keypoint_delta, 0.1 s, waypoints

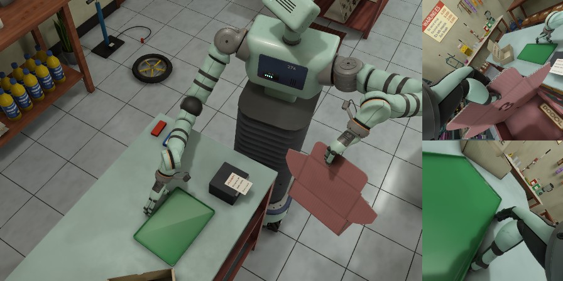R -181 1369 708, -2 100 -2, -60 -3 -80, 81, tips 13 -18 100, 17 96 101, 3 96 102. L 370 984 658, -7 100 -6, 75 9 66, 0, tips 13 -33 104, 17 -44 106, 4 -44 104. Base. Camera 2180, 1 80 59, 100 -2 0

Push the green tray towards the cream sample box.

R533500480497501496502501503t500501500i501499500m500500499 L500499501t501482492i499511495m500506497 B500500500
